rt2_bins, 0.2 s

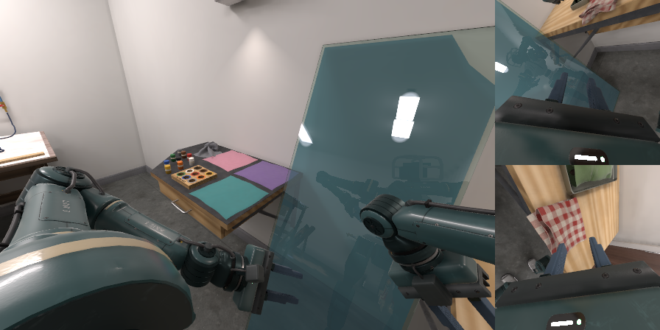R 464 -71 921, -1 -77 -64, 0 -64 77, 44. L 359 189 870, 69 -59 -42, -67 -27 -69, 37. Base. Head 45 24. Camera 95 65 1278, 65 65 -41, 71 -71 0

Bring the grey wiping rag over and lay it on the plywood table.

0 128 126 129 132 129 133 153 131 129 130 128 131 128 162 128 128 128 128 128
